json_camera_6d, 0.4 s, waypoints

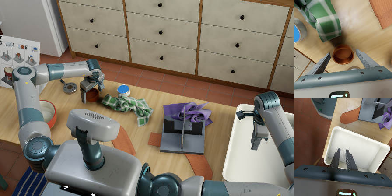R 434 186 1491, 5 66 75, 13 -75 65, 22. L -304 -17 2037, -14 51 85, -69 57 -45, 108. Base. Camera 1522, -5 -66 -75
{"right": {"position": [0.434, 0.186, 1.491], "rotation": [-0.990, -0.063, 0.122, 0.128, -0.750, 0.649], "gripper": 0.022}, "left": {"position": [-0.304, -0.017, 2.037], "rotation": [0.713, 0.647, -0.270, -0.688, 0.569, -0.451], "gripper": 0.108}, "base": [0.000, 0.000, 0.000]}

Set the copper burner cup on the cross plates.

{"right": {"position": [0.434, 0.186, 1.491], "rotation": [-0.990, -0.063, 0.122, 0.128, -0.750, 0.649], "gripper": 0.022}, "left": {"position": [-0.304, -0.017, 2.037], "rotation": [0.713, 0.647, -0.271, -0.688, 0.569, -0.451], "gripper": 0.068}, "base": [0.000, 0.000, 0.000]}
